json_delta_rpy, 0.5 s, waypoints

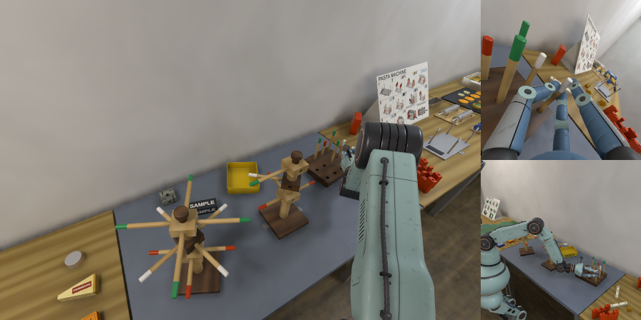R 456 -609 110, 60 -79 -11, -79 -60 7, 17, tips 0 -10 147, 14 16 156, -15 12 156. Base. Head -29 42. Camera 46 170 730, 65 -35 -67, -48 -88 0

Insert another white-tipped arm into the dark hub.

{"arm": {"position": {"x": -6.2, "y": 6.9, "z": 48.4}, "rotation": {"roll": 2.7, "pitch": -0.2, "yaw": -1.5}, "grip": 0.02, "thumb": {"thumb_x": 0.0, "thumb_y": 4.0, "thumb_z": -2.0}, "index": {"index_x": 0.1, "index_y": -2.9, "index_z": 0.0}, "middle": {"middle_x": 0.7, "middle_y": -3.7, "middle_z": -0.5}}, "head": {"pan": 0.2, "tilt": 0.0}}
